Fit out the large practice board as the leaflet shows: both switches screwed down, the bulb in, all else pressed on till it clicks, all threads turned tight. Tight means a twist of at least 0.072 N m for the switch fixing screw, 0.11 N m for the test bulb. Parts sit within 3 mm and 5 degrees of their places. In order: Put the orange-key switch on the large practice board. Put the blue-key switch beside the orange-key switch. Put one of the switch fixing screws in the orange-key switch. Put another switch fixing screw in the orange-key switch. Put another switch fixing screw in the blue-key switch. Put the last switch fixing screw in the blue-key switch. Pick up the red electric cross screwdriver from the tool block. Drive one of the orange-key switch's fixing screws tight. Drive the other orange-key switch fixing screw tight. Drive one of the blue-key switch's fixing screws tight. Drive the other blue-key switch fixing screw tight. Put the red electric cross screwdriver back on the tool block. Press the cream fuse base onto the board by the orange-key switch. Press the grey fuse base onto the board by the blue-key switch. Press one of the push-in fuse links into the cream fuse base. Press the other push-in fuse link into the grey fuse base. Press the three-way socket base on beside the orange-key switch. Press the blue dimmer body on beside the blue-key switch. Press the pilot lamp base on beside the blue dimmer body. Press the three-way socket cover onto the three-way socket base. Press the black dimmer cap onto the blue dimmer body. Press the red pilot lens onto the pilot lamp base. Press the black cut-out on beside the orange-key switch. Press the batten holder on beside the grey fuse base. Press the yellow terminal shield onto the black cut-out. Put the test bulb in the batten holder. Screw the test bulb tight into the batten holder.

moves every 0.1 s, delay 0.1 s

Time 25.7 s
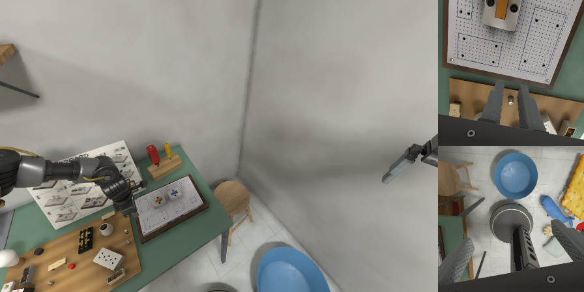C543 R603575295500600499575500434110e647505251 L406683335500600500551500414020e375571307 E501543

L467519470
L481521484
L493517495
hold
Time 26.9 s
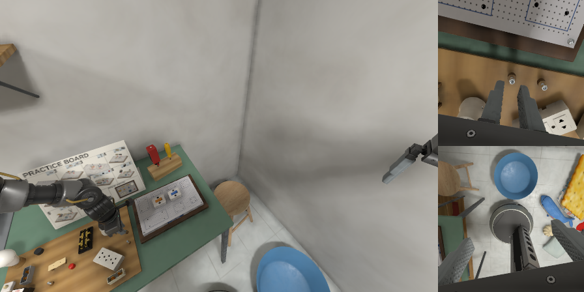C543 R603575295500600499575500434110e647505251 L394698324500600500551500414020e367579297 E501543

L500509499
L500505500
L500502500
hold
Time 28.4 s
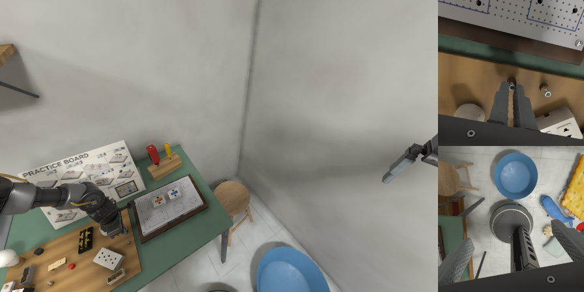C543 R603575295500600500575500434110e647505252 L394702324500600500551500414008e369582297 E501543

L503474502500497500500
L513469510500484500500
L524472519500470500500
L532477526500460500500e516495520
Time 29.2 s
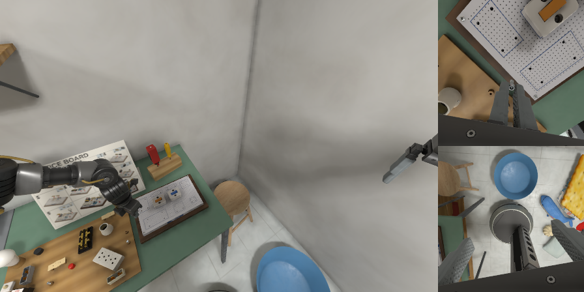C543 R603575295500600499575500434110e647505251 L410685337500600500594500467008e374576305 E501543

L535491527500456500500
L533495526500458500500
L529501523500464500500
L519509515500476500500
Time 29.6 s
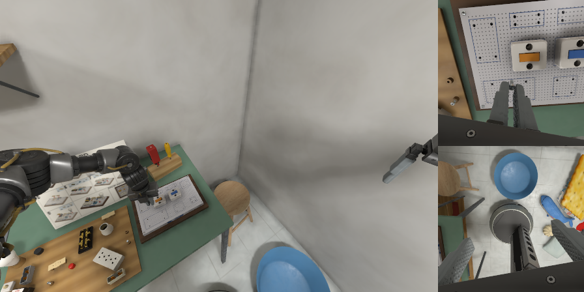C543 R603575295500600500575500434110e647505252 L425681349500600500596500529008e386580314 E501543

L509514507500488500500
L502510502
L500504500
hold
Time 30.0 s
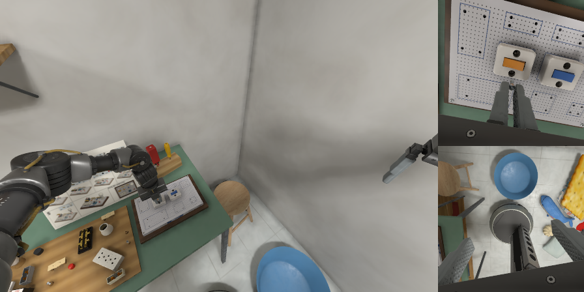C543 R603575295500600499575500434110e647505251 L430685352500600499586500551008e393584316 E501543

hold
hold
L499502501
L498504502
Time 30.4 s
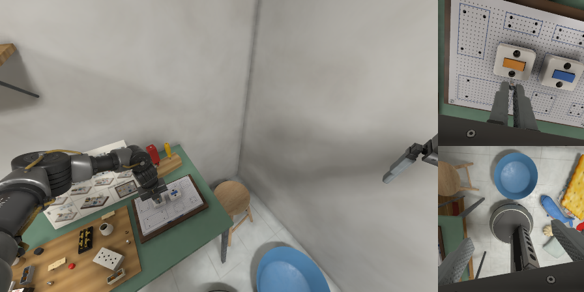C543 R603575295500600500575500434110e647505251 L430685353500600500586500551008e393584316 E501543

L498505502
L498505502
L498505502
L499505501
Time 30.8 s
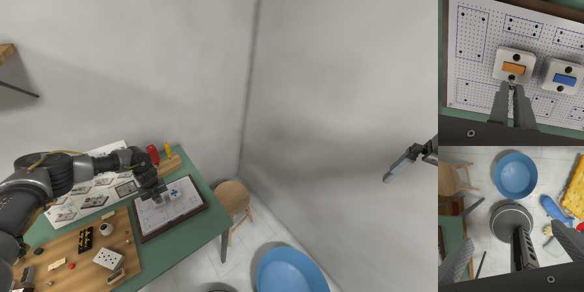C543 R603575295500600500575500434110e647505252 L429687354500600500586500551008e394585316 E501543

L500506500
L500506500
L500506500
L500506500
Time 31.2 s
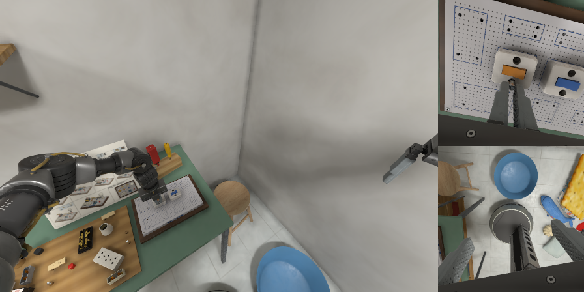C543 R603575295500600500575500434110e647505251 L429690354500600500586500551008e395587316 E501543

L500506500
L500505500
hold
hold
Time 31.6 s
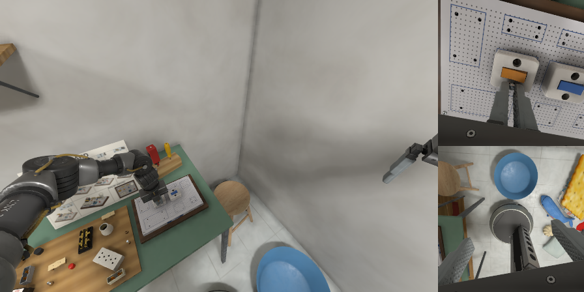C543 R603575295500600500575500434110e647505251 L429692354500600500586500551008e396588316 E501543

L500500500
hold
L500500500500499500506
hold
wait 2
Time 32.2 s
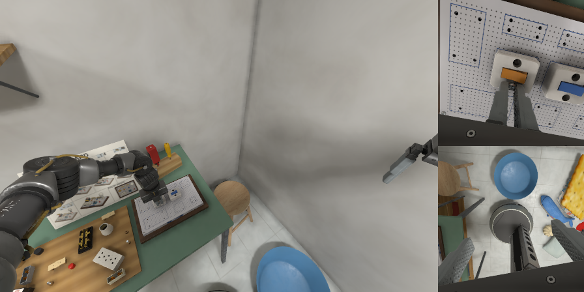C543 R603575295500600500575500434110e647505251 L429692354500600500586500551014e396588316 E501543

L499498499
L497487498
L493476494e484482498
L477474480
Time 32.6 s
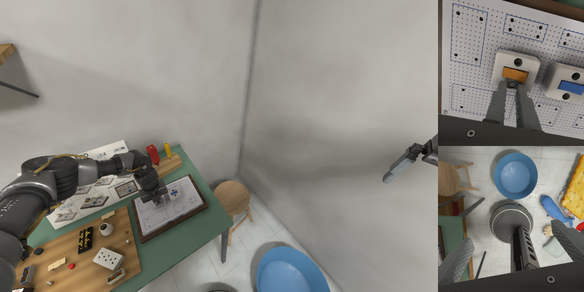C543 R603575295500600499575500434110e647505251 L429691353500600500586500551014e394587316 E501543

L460481464
L449490456
L446497453500500500507
L447501453
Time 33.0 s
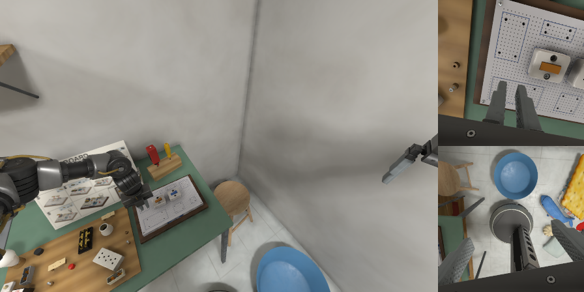C543 R603575295500600499575500434110e647505252 L414682341500600500586500551014e376580306 E501543

L447501453
L449500454
L449500454
L447501453
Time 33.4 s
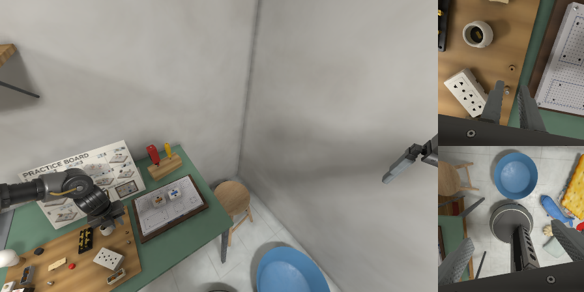C543 R603575295500600499575500434110e647505252 L392683322500600500586500551021e359576286 E501543

L447501453
L448501454
L448501454
L447501454
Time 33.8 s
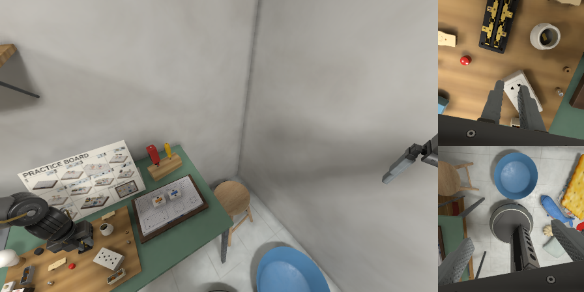C543 R603575295500600500575500434110e647505252 L371683302500600500586500551021e348570265 E501543

L449502455
L453509458
L460516465
L475520478
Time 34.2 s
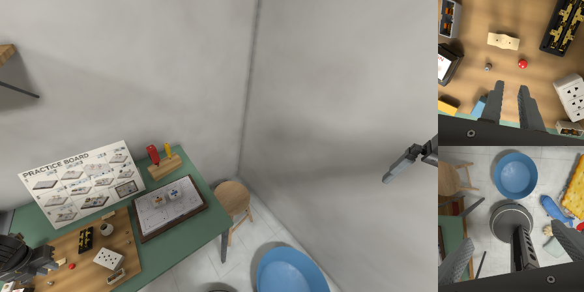C543 R603575295500600500575500434110e647505252 L349685283500600500586500551021e343564249 E501543

L489519491
L498512498
L500504500
hold
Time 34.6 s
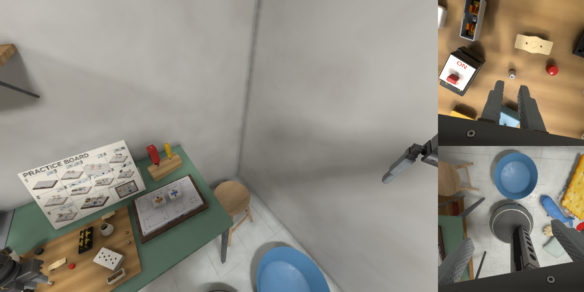C543 R603575295500600499575500434110e647505251 L342692277500600500586500551021e344566249 E501543

hold
L500507500
L500515500
L501519500e504512514
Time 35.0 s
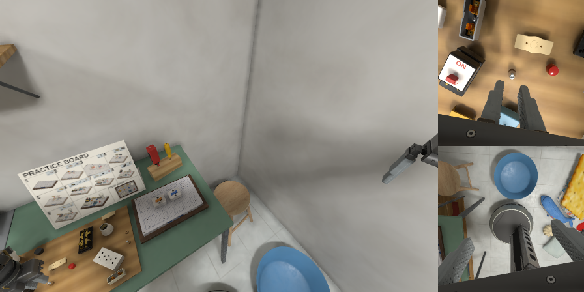C543 R603575295500600500575500434110e647505252 L342693278500600500586500551021e344567250 E501543

L500517501
L500513501
L500510498
hold
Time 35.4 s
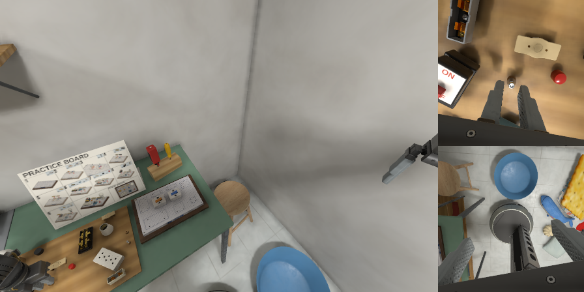C543 R603575295500600499575500434110e647505251 L342701277500600500586500551021e345572255 E501543

L500501500
hold
L501500501500500500494
hold
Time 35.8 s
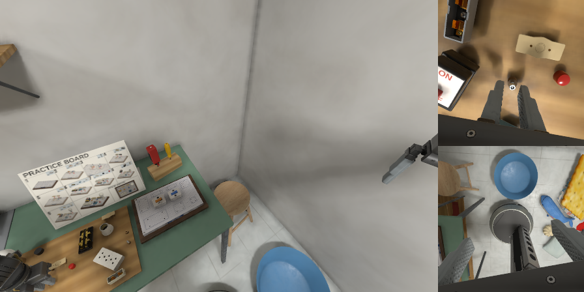C543 R603575295500600500575500434110e647505252 L342702277500600500586500551021e346573256 E501543

L500500500
L500500499500500500495
hold
L500500500500500500497
